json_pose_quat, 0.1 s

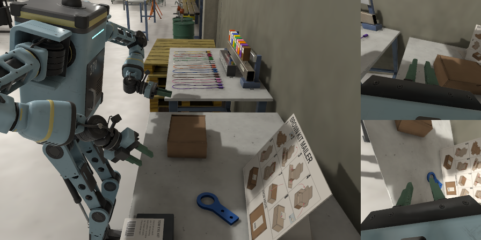R 319 -367 168, 64 31 -70, 74 -2 67, 42. L 373 242 141, 98 -7 -20, -7 -100 -1, 20. Base. Camera 444 -1153 725, -1 88 -47, 100 1 1
{"right": {"position": [0.319, -0.367, 0.168], "rotation": [0.147, 0.619, 0.683, 0.359], "gripper": 0.042}, "left": {"position": [0.373, 0.242, 0.141], "rotation": [0.021, 0.775, -0.031, 0.631], "gripper": 0.020}, "base": [0.000, 0.000, 0.000]}

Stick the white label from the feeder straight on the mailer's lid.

{"right": {"position": [0.296, -0.422, 0.169], "rotation": [0.177, 0.603, 0.677, 0.383]}}
